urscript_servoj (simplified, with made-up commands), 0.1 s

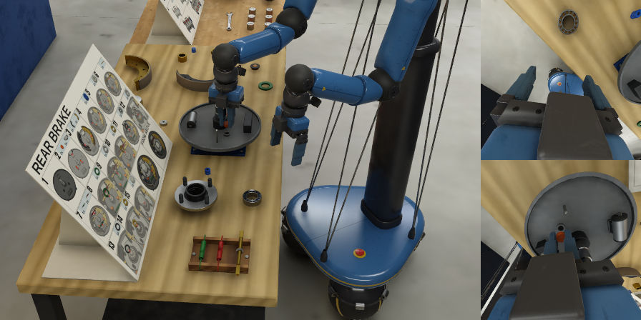R joints -25 31 70 0 -101 -20, 568 10 963, 0 0 -100, 71 -71 0, 16. L joints 5 9 109 0 -110 0, 501 252 997, 14 1 -99, 8 -100 0, 94. Torso joints 791. Base. Camera 1182 1396 2038, -33 -70 -63, -90 44 -1
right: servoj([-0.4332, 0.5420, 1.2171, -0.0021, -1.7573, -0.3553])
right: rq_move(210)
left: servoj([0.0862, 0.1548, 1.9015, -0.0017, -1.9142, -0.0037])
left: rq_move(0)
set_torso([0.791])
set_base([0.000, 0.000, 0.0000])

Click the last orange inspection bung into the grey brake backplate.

right: servoj([-0.4338, 0.5408, 1.2102, -0.0009, -1.7490, -0.3548])
right: rq_move(255)
left: servoj([0.0864, 0.1538, 1.9032, -0.0016, -1.9144, -0.0038])
set_base([0.000, 0.000, -0.0002])
